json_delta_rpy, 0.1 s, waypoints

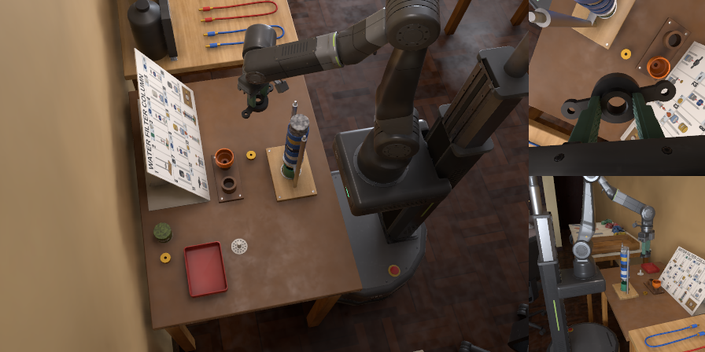R 406 -176 314, 0 0 -100, 82 58 0, 35. Base. Camera 579 608 1499, -11 -42 -90, -98 19 3

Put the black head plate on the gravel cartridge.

{"arm": {"position": {"x": -13.8, "y": 33.3, "z": 30.0}, "rotation": {"roll": 0.2, "pitch": 0.3, "yaw": 17.0}, "grip": 0.22}, "base": {"forward": -0.2, "left": 0.1, "turn_left": 0.0}}
